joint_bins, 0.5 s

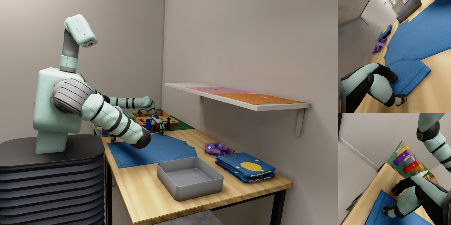R joints 65 6 -76 107 59 -81 53, 268 189 799, 0 0 -100, 19 98 0, 39, tips 13 13 104, 18 65 106, 3 65 105. L joints 43 54 -29 83 104 -74 -17, 563 272 799, 0 0 -100, -55 83 0, 39, tips 12 -14 104, 18 -65 106, 4 -65 105. Torso joints 201. Base. Camera 90 -1040 1242, 38 90 -22, 92 -38 4

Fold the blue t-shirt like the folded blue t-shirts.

126 127 126 124 125 133 124 124 128 128 128 128 128 128 128 128 128 127 125 127 124 126 130 124 123 128 128 128 128 128 128 128 128 128 128 128 128 128
